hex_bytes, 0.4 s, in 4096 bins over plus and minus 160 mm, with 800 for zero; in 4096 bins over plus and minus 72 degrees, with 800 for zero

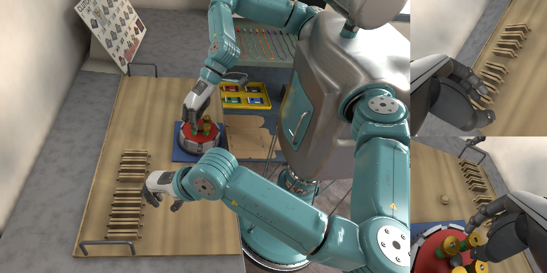R 17 587 619, -1 100 -4, -72 -3 -69, 3, tips 3 33 125, 29 58 125, 6 44 74. L -45 576 337, 0 100 -1, 91 0 -41, 25, tips 15 -27 124, 24 -67 125, 6 -67 125. Base. Camera 1552, 6 72 69, 100 -8 0

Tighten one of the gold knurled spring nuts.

800800800800800800FFF83D7F58077D880F7FD800800800800800800800800800BBE800800800800800800800800800800800800
